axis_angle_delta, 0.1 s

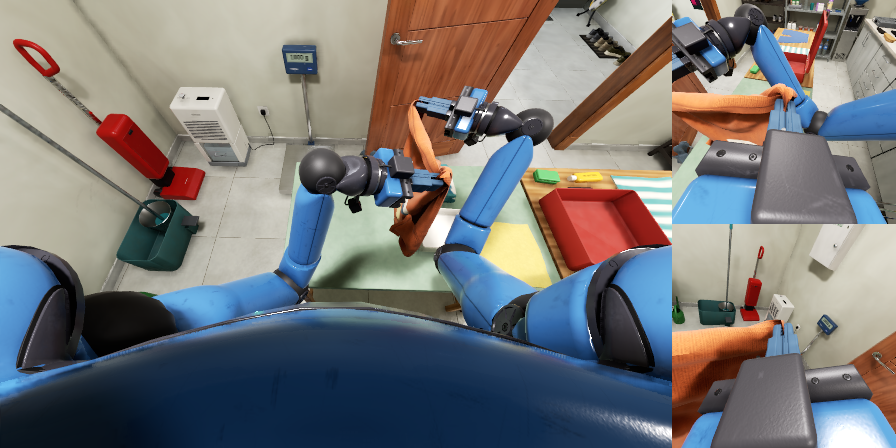R 598 -211 1266, 55 82 -15, 74 -40 54, 3. L 365 -189 1268, 14 -94 -30, -99 -10 -14, 4. Base. Head 0 63. Camera 93 0 1624, 45 0 -89, 0 -100 0

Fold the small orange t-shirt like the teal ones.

right position: 0.0 0.0 0.0; rotation: 0.39 -0.57 -0.72 0.1; gripper: 0.1
left position: 0.0 0.0 0.0; rotation: -0.23 -0.88 -0.41 0.1; gripper: 0.2
base: 0.0 0.0 0.0
head: 0.1 0.0
